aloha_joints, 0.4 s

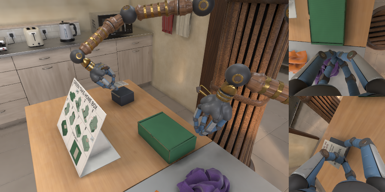R joints 53 85 -120 61 124 -99 30, 576 -486 948, -62 32 -72, 64 -33 -69, 0, tips 0 15 153, 47 0 178, 0 15 180, -132 0 166. L joints 67 54 -102 131 52 -87 103, 527 139 946, 19 -24 -95, -77 -64 1, 0, tips 0 10 179, 12 -1 180, -2 -10 179, -13 1 179. Torso joints 423. Base. Camera 1117 470 1487, -55 -67 -50, -77 64 -1
[1.168, 0.946, -1.776, 2.289, 0.905, -1.526, 1.789, 0.00, 0.000, 0.010, 0.179, 0.012, -0.001, 0.180, -0.002, -0.010, 0.179, -0.013, 0.001, 0.179, 0.926, 1.490, -2.095, 1.062, 2.166, -1.733, 0.518, 0.00, 0.000, 0.015, 0.153, 0.047, 0.000, 0.178, 0.000, 0.015, 0.180, -0.132, 0.000, 0.166, 0.423, 0.000, 0.000, 0.000]

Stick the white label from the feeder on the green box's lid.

[1.169, 0.946, -1.777, 2.290, 0.905, -1.526, 1.789, 0.00, 0.000, 0.006, 0.177, 0.006, -0.002, 0.177, -0.002, -0.005, 0.176, -0.008, 0.002, 0.176, 0.927, 1.501, -2.068, 1.131, 2.180, -1.720, 0.593, 0.00, 0.000, 0.014, 0.153, 0.048, 0.000, 0.178, -0.001, 0.007, 0.176, -0.132, 0.000, 0.166, 0.423, 0.000, 0.000, 0.000]
